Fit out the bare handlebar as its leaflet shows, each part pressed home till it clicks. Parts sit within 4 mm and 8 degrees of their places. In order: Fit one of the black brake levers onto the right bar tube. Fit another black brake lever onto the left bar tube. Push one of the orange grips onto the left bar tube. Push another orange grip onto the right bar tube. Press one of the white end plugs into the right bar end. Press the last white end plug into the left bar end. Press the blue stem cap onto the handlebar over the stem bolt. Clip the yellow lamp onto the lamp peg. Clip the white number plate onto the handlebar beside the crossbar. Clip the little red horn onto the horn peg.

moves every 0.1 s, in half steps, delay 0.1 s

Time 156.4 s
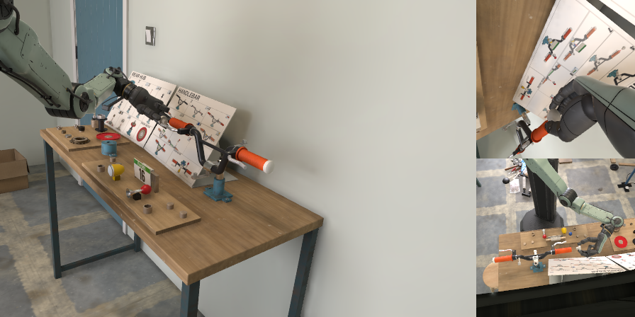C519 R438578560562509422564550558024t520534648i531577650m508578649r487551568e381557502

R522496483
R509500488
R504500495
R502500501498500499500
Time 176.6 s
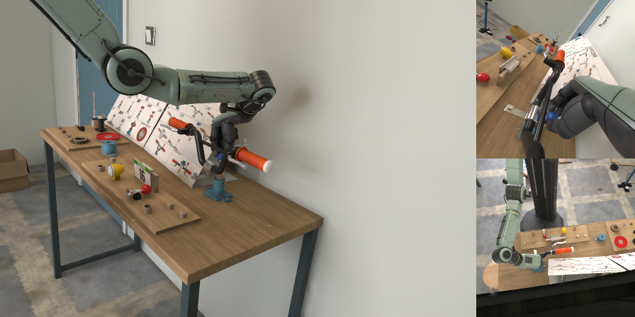C519 R493588512499600502449498586017t520537649i531573650m509573650r487551567e438524449

Rt500499500i500501500m500501500
R498500499
Rt500500499i499501500m500501500
Ri500501500m500501500
R500500500t500496500i500505500m500505500r500500501
Rt500493500i500509500m500509499r500498506
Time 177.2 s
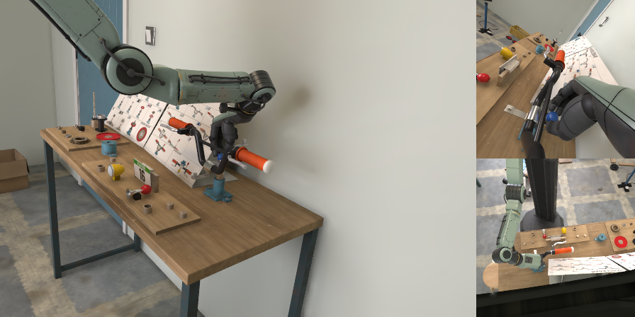C519 R493588512499600502449498586022t520534648i531575650m509576651r487551567e438524449

Rt500492500i500510500m500511499
Rt500495500i500506500m500506500r500499506
R500480500t500501500i499500500m500499500r500499507
R502436501t500499500i500502500m500501500
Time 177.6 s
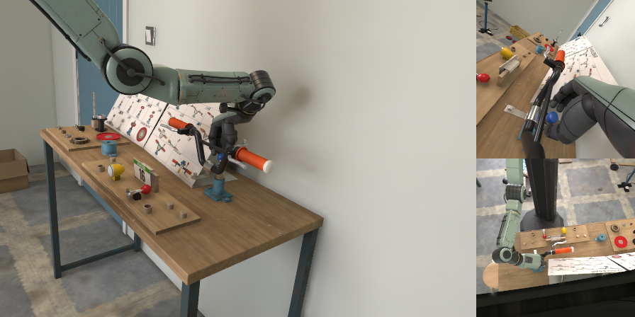C519 R493588512499600502449498586039t519527649i531585650m509586650r487549573e438524449

R490414498501498498500t500495500i500505500m500505500
R470426495503498497500
R451444494506496496500r500500501
R434460494507496494500t500499500
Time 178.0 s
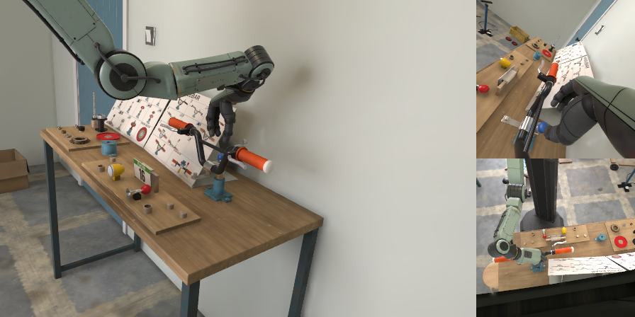C519 R489572512501600504448497585047t519523649i531589650m509590650r487548579e434527448

R421476494507496492500
R410488494509494493500
R399496496510494491500
R391506499508494490500
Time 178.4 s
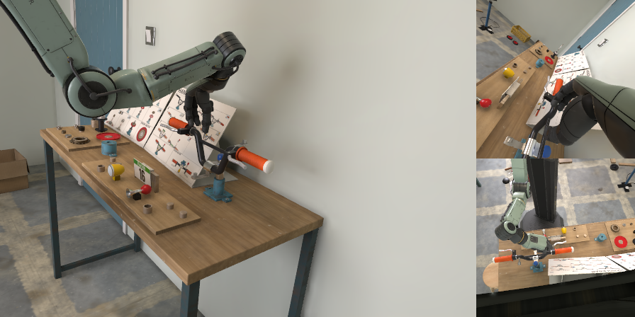C519 R472566511508599511445496583048t519522649i531589650m509590650r487548580e420537443

R390518503505494491500
R393526506505494491500
R397534506505494491500
R399542507503496493500
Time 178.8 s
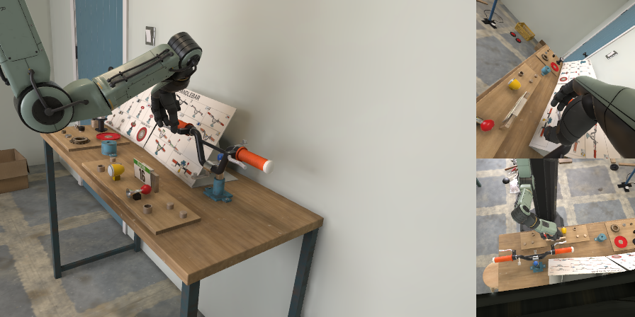C519 R448570512516597516441497581048t519522649i531589650m509590650r487548580e400546435

R403546508503496493500
R405550509505494493500
R407554509505494493500
R408556510505494493500
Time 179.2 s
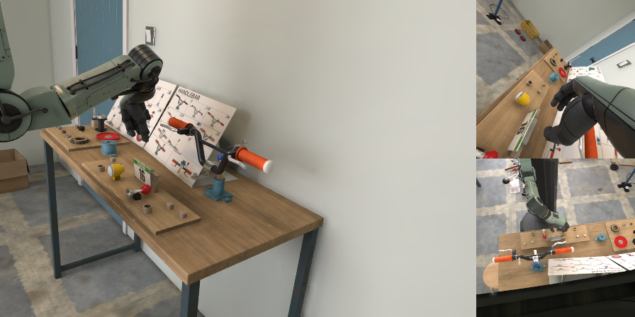C519 R427581514522596518438499579048t519523649i531589650m509590650r487548580e382549424

R411560509505496493500
R429560507504496495500
R462556505
R487544501
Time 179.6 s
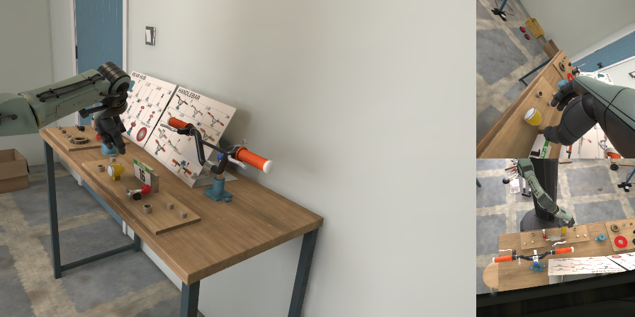C519 R411592516526594520436501577048t519523649i531589650m509590650r487548580e373549412

R497528501
R500512500502500501500
hold
R500500500
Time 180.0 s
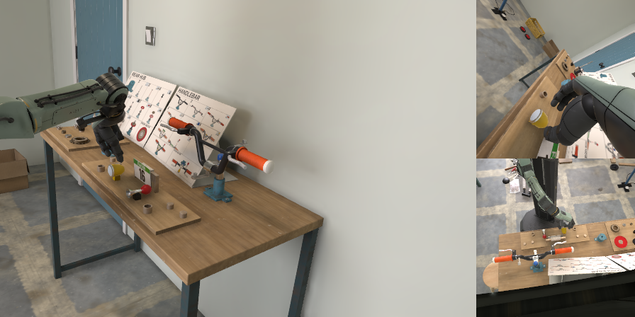C519 R409599516526594521436500577048t519523649i531589650m509590650r487548580e372549411

hold
hold
R502518501500498500500
R503536499500496500500
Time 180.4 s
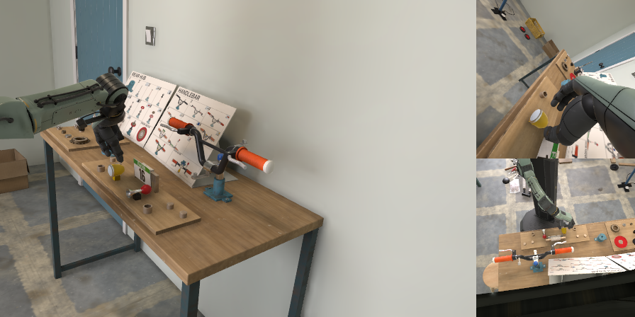C519 R409599516526594522436500577048t519523649i531589650m509590650r487548580e372549411

R501542498
R500540500
R500532500
R500522500
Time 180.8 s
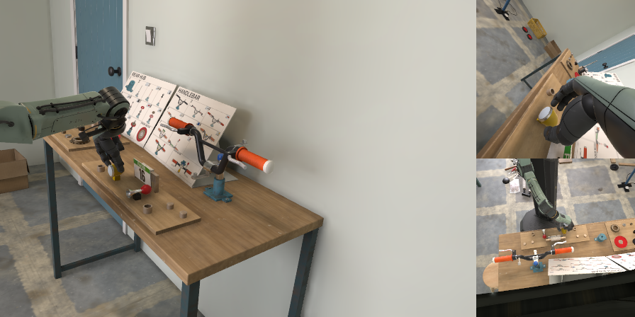C519 R410608516525594522435500576048t519523649i531589650m509590650r487548580e373549411

R500514500
R500508500
hold
hold
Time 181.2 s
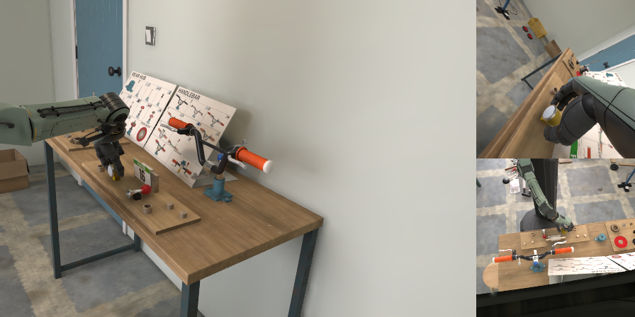C519 R410611516525594522435500576048t519523649i531589650m509590650r487548580e373549411

Rt500502500i500498500m500498500
Rt500505500i500495500m500495500
Rt500505500i500495500m500495500
Rt500505500i500494500m500495500
Rt500504500i500494500m500495500
Rt500504500i500499500m500495500
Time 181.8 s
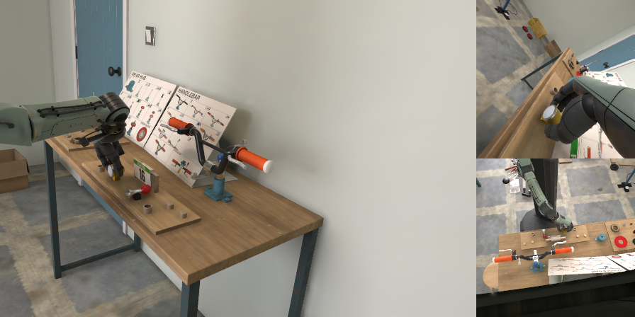C519 R410611516525594522435500576037t519528649i531584650m509585650r487548580e373549411

Rt500499500m500495500
Rt501506499i499495499m499497499
Rt502518496i499488498m499492497r500500497
Rt503531491i498484496m499487495r500500496
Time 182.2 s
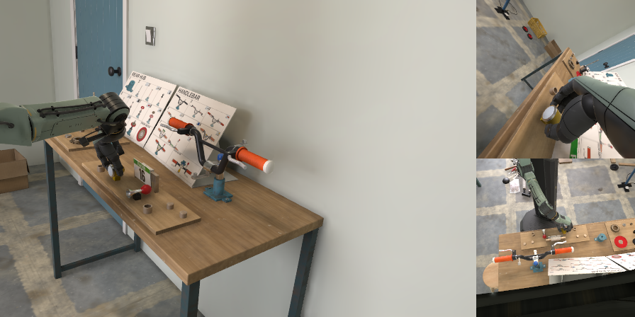C519 R410611516525594522435500576035t519528649i531582650m508581650r487548580e373549411

R500498500t503534489i498483495m499486494
R500484500t503534489i498482495m499485494r500500497
R500470500r500500497
R500466500r500500497
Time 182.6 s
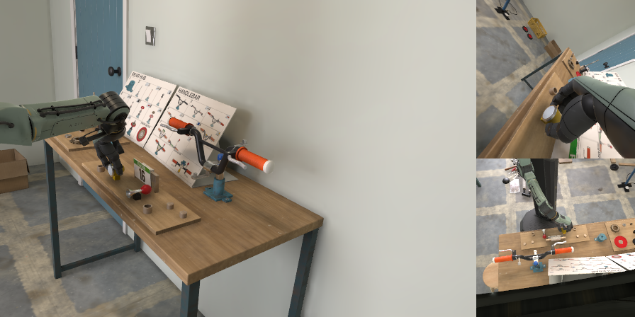C519 R410610516525594522435500576031t519530649i531581650m507580649r487548575e373549411

R500468500r500501497
R500472500r500501497
R500480500
R500488500r500501497
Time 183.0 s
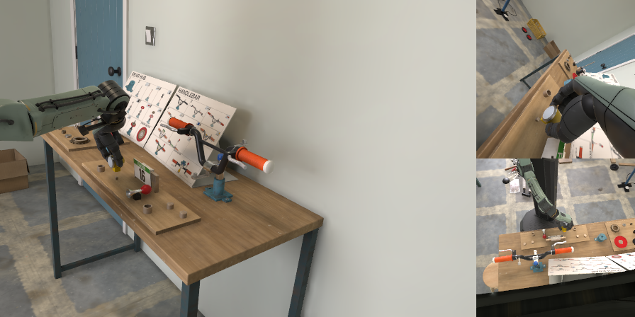C519 R410603516525594522435500576031t519530649i531581650m507580649r487549571e373549411

hold
R500498500
Rr499502499
hold
hold
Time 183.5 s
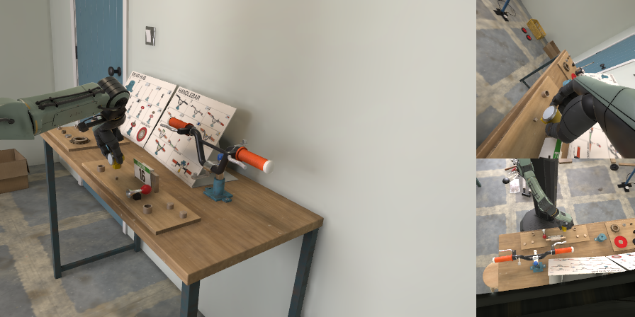C519 R410601516525594522435500576031t519530649i531581650m507580649r486552568e373549411

R533474480498500499500
R565448463
R580442460498502499500
R585448462496502499500
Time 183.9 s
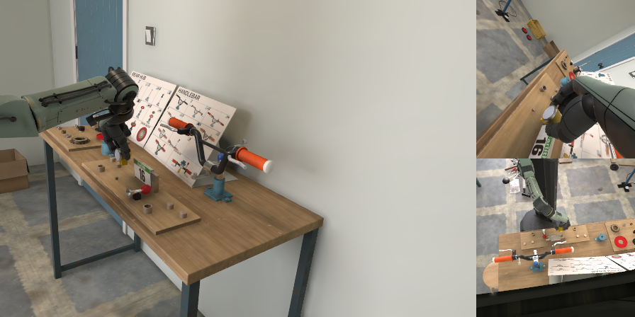C519 R419594511526594522435500576031t519530649i531581650m507580649r486552568e373549413

R590454466
R595462470494500498500
R598470473
R601476476496502499500
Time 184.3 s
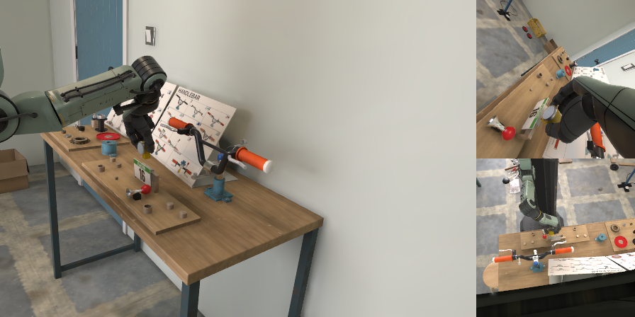C519 R438584503526594520435502576031t519530649i531581650m507580649r486552568e379549420

R604484480
R604490480
R606498480
R599506482
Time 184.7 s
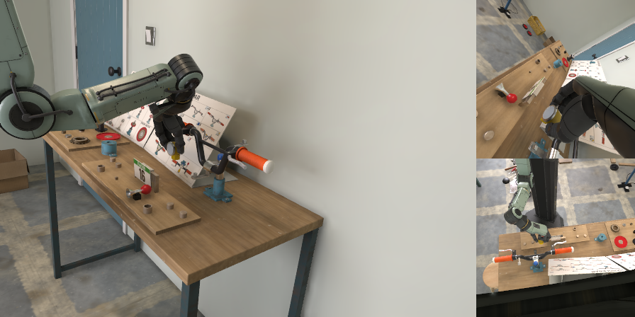C519 R461582499526595519435502576031t519530649i531581650m507580649r486552568e394547428

R566520489
R532528495
R510522497
R501512498
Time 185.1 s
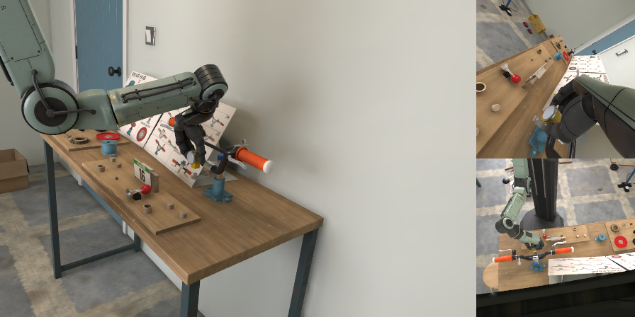C519 R474586496526595519435503576031t519530649i531581650m507580649r486552568e405545431

hold
R500502500i497481494m500486495
hold
hold
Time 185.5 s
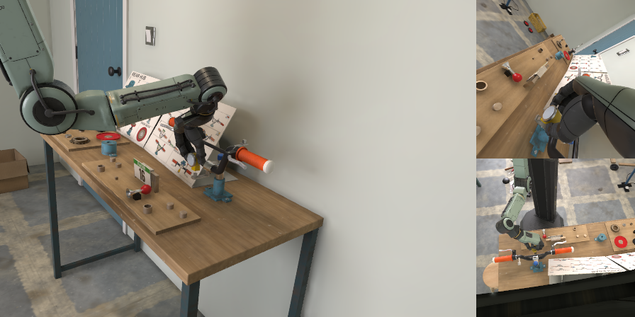C519 R474588496527594519435503576031t519530649i531581650m508580650r486552568e405545431

R499500502
R499504502
R500508500
R500510500
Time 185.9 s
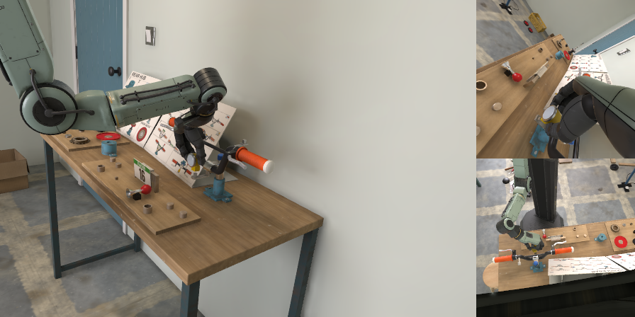C519 R474588496527594519436503576031t519530649i530581650m508580650r486552568e405545431

R500510500
R500510500
R500510500
R500510500
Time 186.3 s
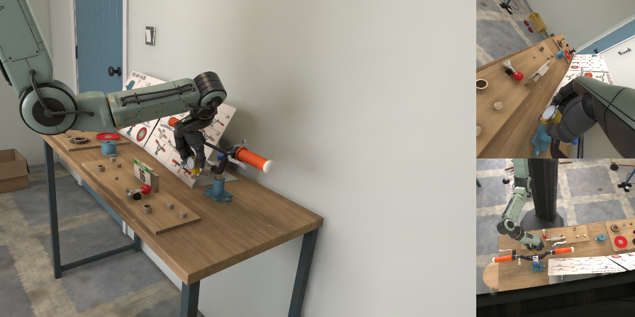C519 R474590496527594519436503576031t519530649i530580650m508579650r486552568e405545431

R500512500
R500510500
R500510500
R500512500
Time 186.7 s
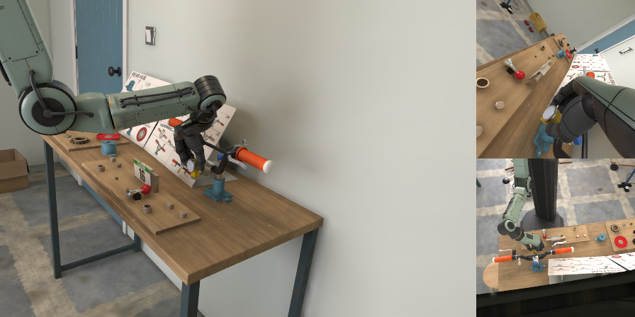C519 R474592496527594519436503576031t519530649i530580650m508579650r486552568e404545431

R500516500
R500518500
R500522500
R500526500
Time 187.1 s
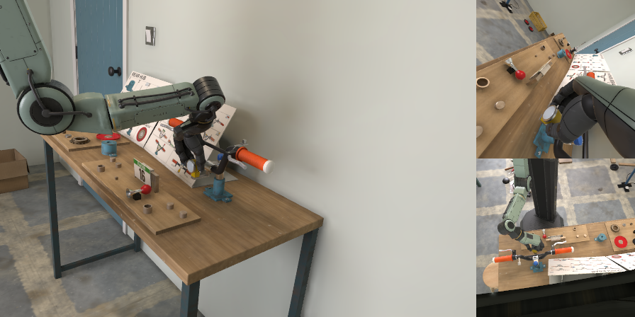C519 R474593496528594519436503576031t518530649i530580650m508579649r486552568e404545431

R501530503i498483495m499485494
R503502503500500500500
R502500501497500501500
R503504503
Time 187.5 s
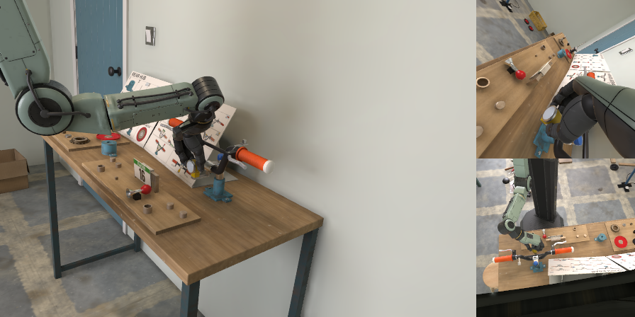C519 R474593496528594519436504576031t518529649i530580650m507579649r486552568e404545431

hold
hold
hold
R502498501
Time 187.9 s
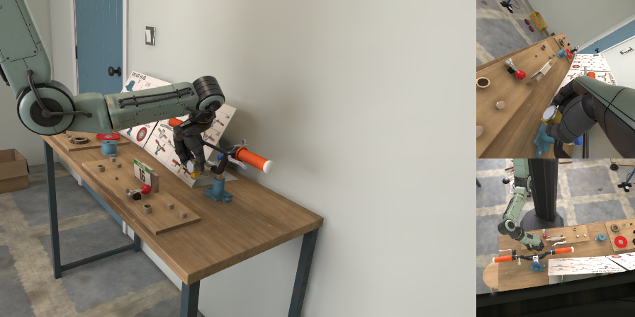C519 R474593496528594519436504576031t518529649i530580650m507579649r486552568e404545431

R502492501
R501492503
hold
hold
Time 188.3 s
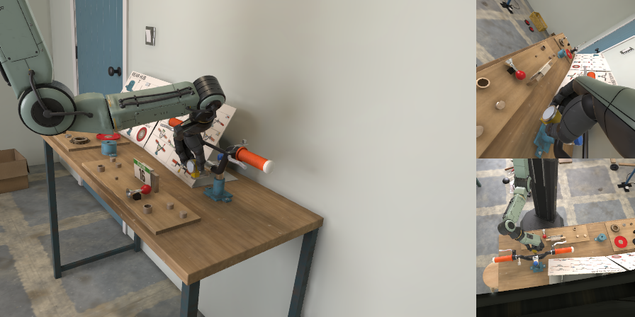C519 R474593496527595518436504576031t519529649i530580650m507579649r486552568e404545431

Rt502518496i499491498m500493498
R502496501t500499500i500499500m500499500
Ri500501500m500501500
R500500500
Rt500500499i500501500m500501500
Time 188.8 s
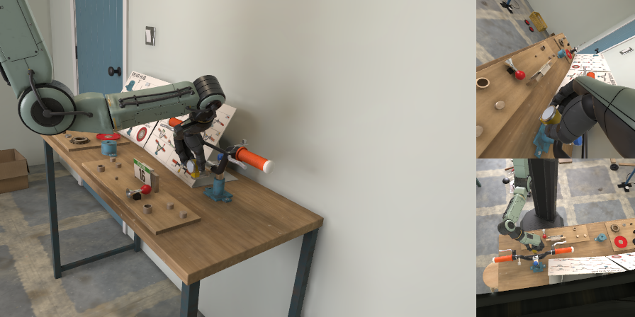C519 R474592496528594519436504576035t519527649i531582650m508580650r486552568e404545431

R500500500t500499500m500501500
R500500500t500496500i500505500m500505500r500500501
Rt500494500i500508499m500509500r500498505
Rt501496500i500506499m500507500r500499506
Ri500503500r500499506
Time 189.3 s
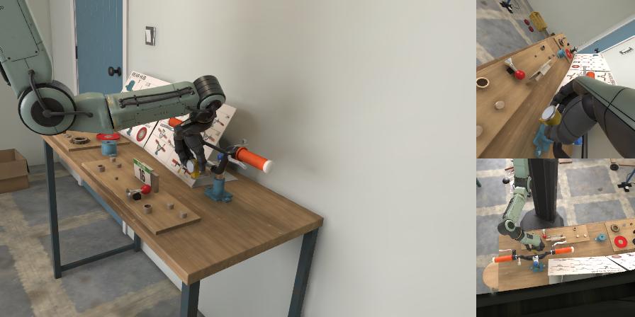C519 R474593496527594518436504576044t519523649i531587650m508586650r486551570e404545431

R498484499t501501500r501499506
R496446499500502500500t500501500r501498505
R489428502501512498500
R469450503504530495500r500499502
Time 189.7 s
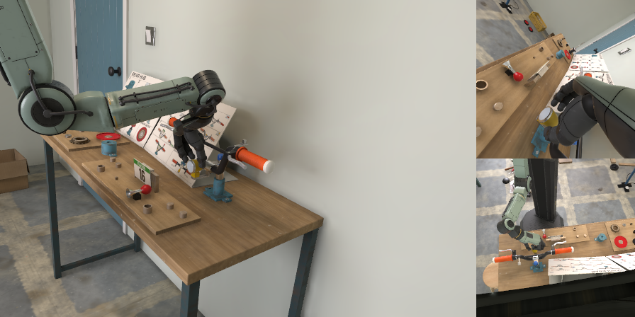C519 R474587496528594518436504577048t520522649i531590650m508589650r487549578e404545431

R451476505507542494500
R443486508507548492500
R444492511509550493500
R447496510508550495500
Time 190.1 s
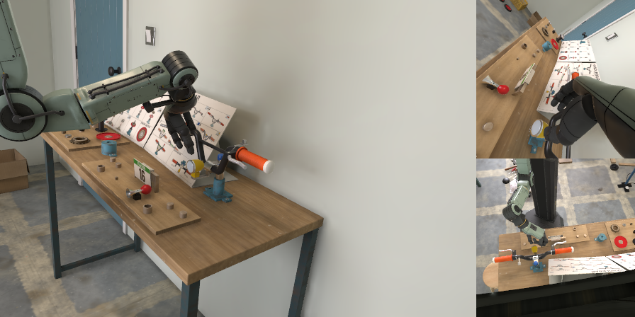C519 R465579497536592512461503592048t519523649i531590650m508589650r487548580e389548425

R451498511508550495500
R455500513510546497500
R456502515510542497500
R459504517510540497500
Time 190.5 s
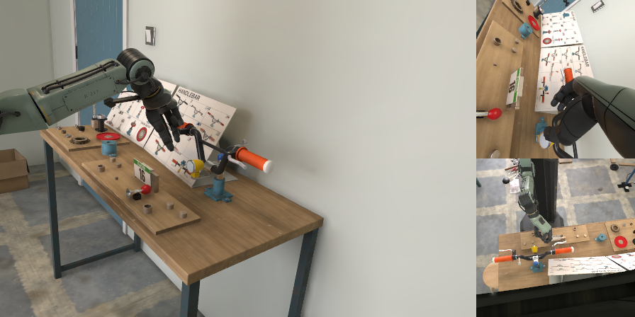C519 R456579499542591503494499600048t519523649i531590650m508589650r487548580e372549415

R461506517511538500500
R465510519511536500500
R466512521513534499500
R468514522513532499500
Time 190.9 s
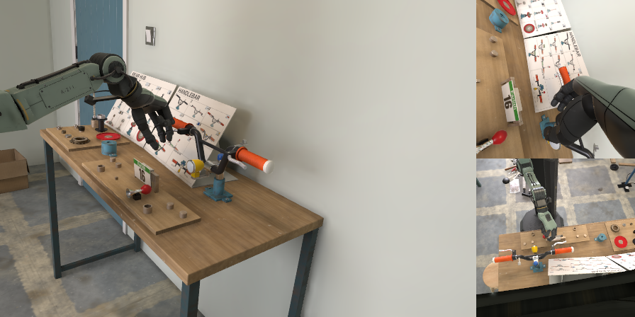C519 R446580503543590496528491595048t519523649i531590650m508589650r487548580e369548407

R468516522513532499500
R470516523513532499500
R473518522514532497500
R474522524515534495500
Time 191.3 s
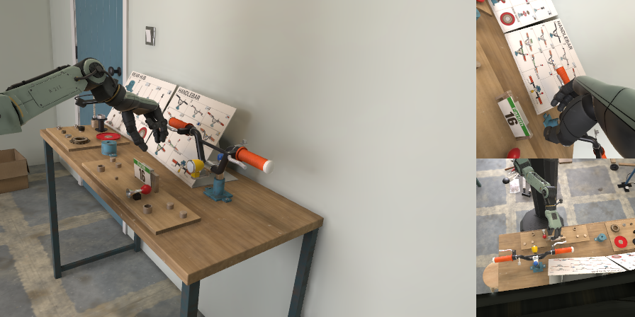C519 R439583508543590494551481584048t519523649i531590650m508589650r487548580e372548404

R474526524517536496500
R478528524514534497500
R486536514507522498500
R495538507503508499500
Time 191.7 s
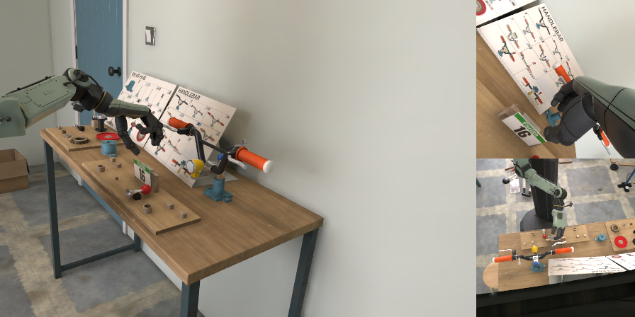C519 R434589513544589493570470565048t519523649i531590650m508589650r487548580e376549409

R500528500m501500500
R501512498
R500504500
hold
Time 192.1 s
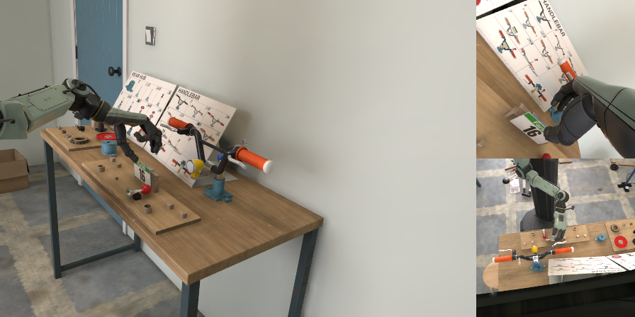C519 R433594514545589493572469562048t519523649i531590650m508589650r487548580e376549410

R500500500
hold
R501506498t500502500i500497500m500498500
R499524497503500497500t500505500i500494500m500495500
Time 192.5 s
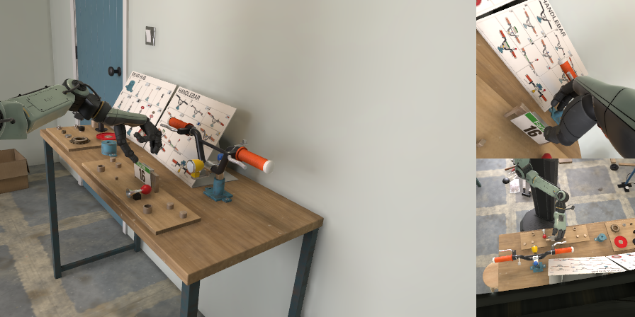C519 R433595514545589493572469562048t519523649i531590650m509589650r487548580e376549410

R499540497506500496500
R500548500t500501500i500499500m499500500
R500544500t501510498i500495499m499496499r500500498
R500534500t500501500i500499500m500499500r500500501
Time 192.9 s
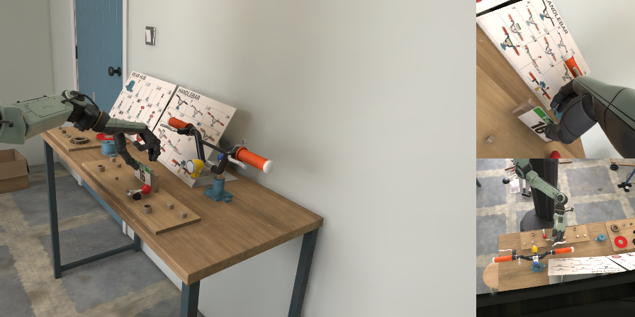C519 R433602514546588495571466561039t520527649i531585650m508585650r487548580e376549410

R498524499t500505499i500496499m500497499r500500499
R500514500t499497501i500502500m500501501r500500501
hold
R500502500
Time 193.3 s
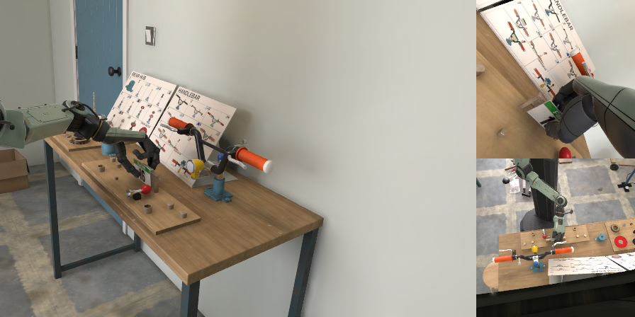C519 R433608514546588495571466561032t520531648i531581649m508583649r487548579e377549411

hold
hold
Rt500501500m500499500
Rt500505500i500497500m500495500
Ri500496500m500495500
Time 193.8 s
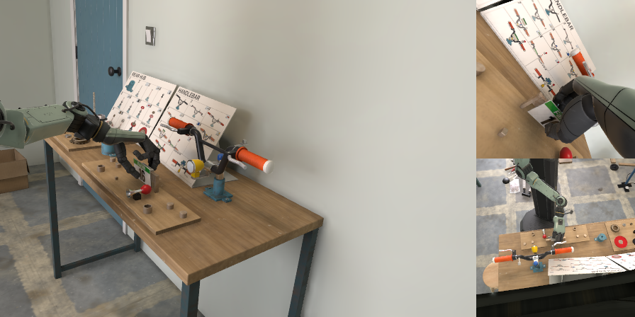C519 R433608514546588495571466561036t519529649i531584650m508584650r487548580e377549411

Rt500505500i500496500m500495500
Rt500504500i500496500m500495500
Rt500504500i500496500m500494500
Rt500499500i500496500m500500499
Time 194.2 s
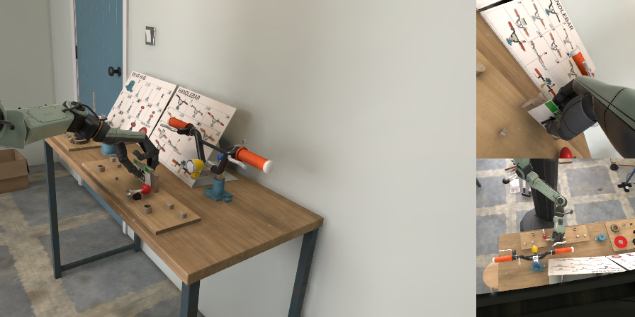C519 R433608514546588495571466561024t520535649i531578650m508578651r487548580e377549411

Ri500496500
Ri500499500
Rt501511498i499497499m500493499r500500499
Rt502523493i499491497m500487496r500500497
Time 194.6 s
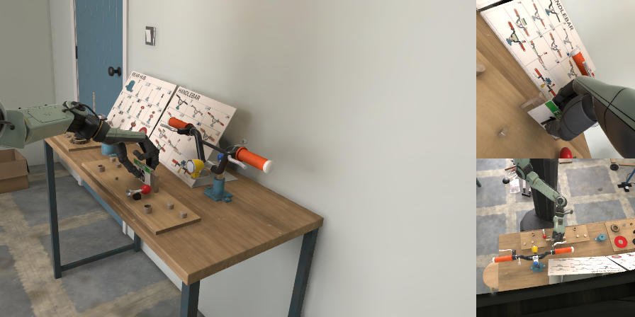C519 R433608514546589495571466561025t519534649i531576650m508579650r487548580e377549411

Rt503533488i498485495m499483493r500500496
R500498500m499483493r500500496
R500488500r500500497
R500472500r500500497
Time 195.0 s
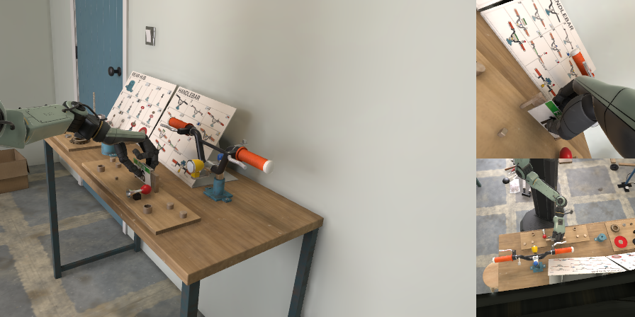C519 R433608514546589495571466561019t520537648i531575649m508577650r487548575e377549411

R500460500t503531488r500500497
R498460499t503532488r500501497
R500468500r500501497
R500476500
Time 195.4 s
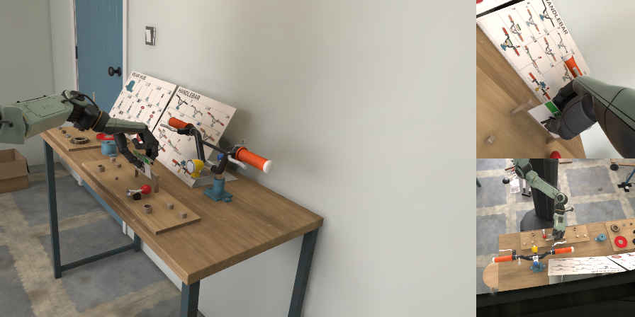C519 R433600514546589495571466561019t520537649i531574649m508576650r487549571e376549410

R500484500r500501497
R500492500
hold
Rr500502499
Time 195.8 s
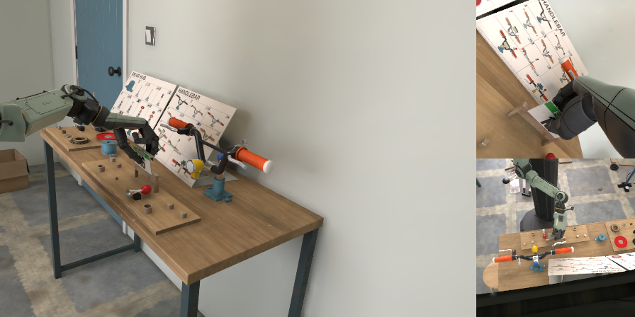C519 R433597514546589495571466561019t520537649i531574649m508576650r487550568e376549409

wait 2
R531470482501502498500
R562442466
R574434462498502499500
R579434468498504499500
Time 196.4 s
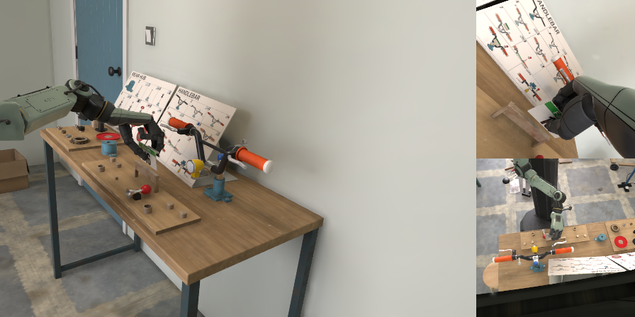C519 R438593511547588495572466561019t520537649i531574649m508576650r487552567e375548407

R582438476498504499500
R587442486496502500500
R592448494492500503500
R597456503492498505500
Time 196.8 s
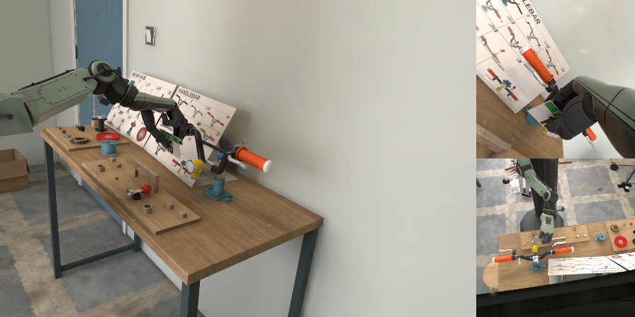C519 R458577504545589492573468560019t520537649i531574649m508576650r487552567e374549411

R603468509492496510500
R598484512491496512500
R569504511493498506500
R534522506497500503500
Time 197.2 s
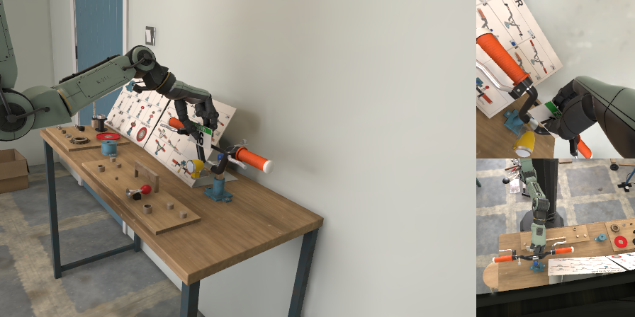C519 R479570505539591487574478564019t520537649i531574649m508576650r487552567e384549427

R510522502
R500512500
R498506499
hold
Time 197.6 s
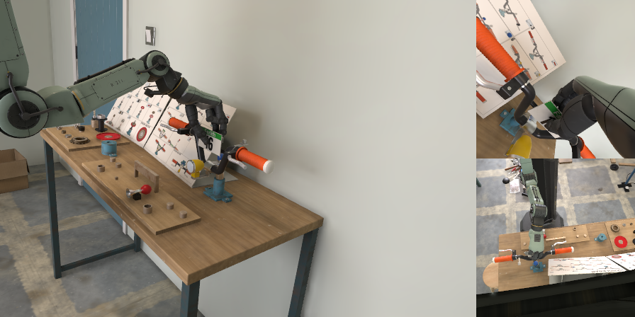C519 R484574506537592486574480564019t520537649i531574649m508576650r487552567e387548430

hold
hold
R498500499
R498504499
